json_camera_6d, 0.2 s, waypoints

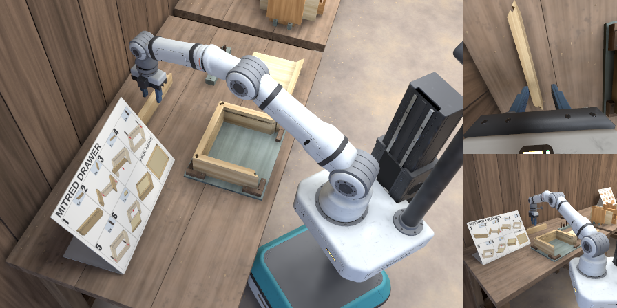R -273 -200 1620, -2 59 80, 88 39 -26, 46. Base. Camera 1303, 3 -59 -81
{"arm": {"position": [-0.273, -0.200, 1.620], "rotation": [0.468, -0.706, 0.532, 0.884, 0.387, -0.263], "gripper": 0.046}, "base": [0.000, 0.000, 0.000]}

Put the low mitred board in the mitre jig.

{"arm": {"position": [-0.297, -0.195, 1.635], "rotation": [0.365, -0.743, 0.561, 0.931, 0.310, -0.195], "gripper": 0.046}, "base": [0.000, 0.000, 0.000]}
